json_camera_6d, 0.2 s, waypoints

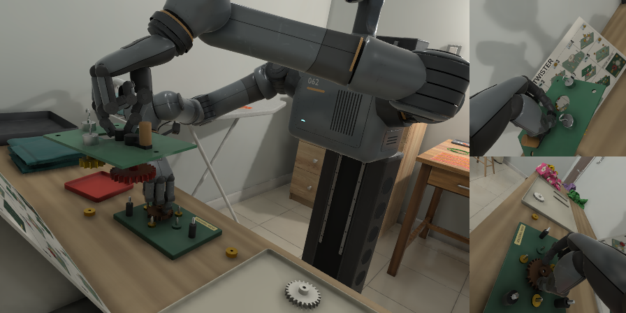R -176 110 788, -13 94 32, 51 34 -79, 14, tips 17 25 124, 25 68 125, 6 44 75, -13 40 67. L -164 -41 488, -10 97 23, 89 -2 45, 0, tips 18 -35 123, 25 -58 124, 6 -45 64, -14 -43 57. Camera 426, 13 -94 -32
{"right": {"position": [-0.176, 0.110, 0.788], "rotation": [0.851, -0.062, 0.521, 0.509, 0.336, -0.792], "gripper": 0.014, "thumb": [0.017, 0.025, 0.124], "index": [0.025, 0.068, 0.125], "middle": [0.006, 0.044, 0.075], "ring": [-0.013, 0.040, 0.067]}, "left": {"position": [-0.164, -0.041, 0.488], "rotation": [-0.443, -0.249, 0.862, 0.891, -0.017, 0.453], "gripper": 0.000, "thumb": [0.018, -0.035, 0.123], "index": [0.025, -0.058, 0.124], "middle": [0.006, -0.045, 0.064], "ring": [-0.014, -0.043, 0.057]}}

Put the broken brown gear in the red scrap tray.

{"right": {"position": [-0.176, 0.110, 0.789], "rotation": [0.851, -0.061, 0.521, 0.509, 0.336, -0.792], "gripper": 0.014, "thumb": [0.017, 0.026, 0.124], "index": [0.026, 0.067, 0.125], "middle": [0.006, 0.044, 0.075], "ring": [-0.013, 0.040, 0.067]}, "left": {"position": [-0.163, -0.043, 0.488], "rotation": [-0.443, -0.249, 0.861, 0.891, -0.015, 0.453], "gripper": 0.000, "thumb": [0.022, -0.052, 0.117], "index": [0.024, -0.041, 0.117], "middle": [0.006, -0.045, 0.064], "ring": [-0.013, -0.043, 0.057]}}
